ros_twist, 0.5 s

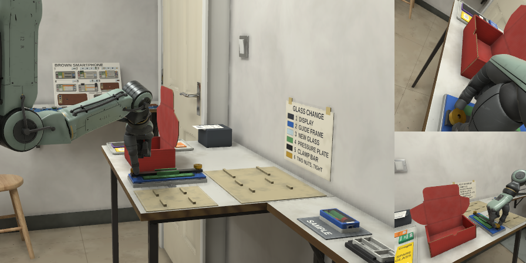R 370 245 889, -2 -1 -100, 29 96 -1, 7, tips 11 38 147, 22 75 149, 8 54 75, -14 52 68. Camera 92 -1307 1288, 29 94 -18, 96 -29 1

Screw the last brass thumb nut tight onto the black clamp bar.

twist: {linear: {x: 0.003, y: -0.002, z: 0.001}, angular: {x: 0.00, y: -0.01, z: -0.80}}
gripper: {position: 0.000}
thumb: {thumb_x: 0.005, thumb_y: 0.000, thumb_z: 0.000}
index: {index_x: 0.000, index_y: 0.000, index_z: 0.000}
middle: {middle_x: 0.000, middle_y: 0.000, middle_z: 0.000}
ring: {ring_x: 0.000, ring_y: 0.000, ring_z: 0.000}
